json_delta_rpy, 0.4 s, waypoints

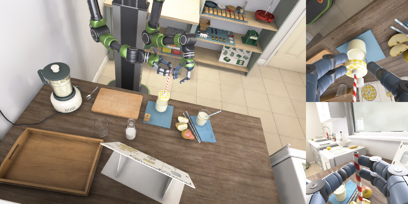R 440 341 336, 61 79 2, 79 -61 -1, 3, tips 0 -10 145, 12 10 147, -12 10 146. L 358 417 219, 26 -22 -94, 64 77 0, 30, tips 0 24 145, 12 -23 146, -12 -23 147. Base. Camera 1220 289 1010, -63 0 -78, -15 98 12

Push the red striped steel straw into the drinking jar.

{"right": {"position": {"x": 0.4, "y": 0.6, "z": -9.3}, "rotation": {"roll": -0.2, "pitch": 0.3, "yaw": 0.0}, "grip": 0.00, "thumb": {"thumb_x": 0.0, "thumb_y": 10.3, "thumb_z": -4.2}, "index": {"index_x": 0.0, "index_y": -9.2, "index_z": -3.6}, "middle": {"middle_x": 0.0, "middle_y": -8.2, "middle_z": -3.3}}, "left": {"position": {"x": -0.1, "y": 0.2, "z": -0.1}, "thumb": {"thumb_x": 0.0, "thumb_y": -0.1, "thumb_z": 0.3}, "index": {"index_x": 0.0, "index_y": -0.3, "index_z": 0.0}, "middle": {"middle_x": 0.0, "middle_y": -0.1, "middle_z": -0.1}}, "base": {"forward": 0.2, "left": -0.1, "turn_left": 0.0}}
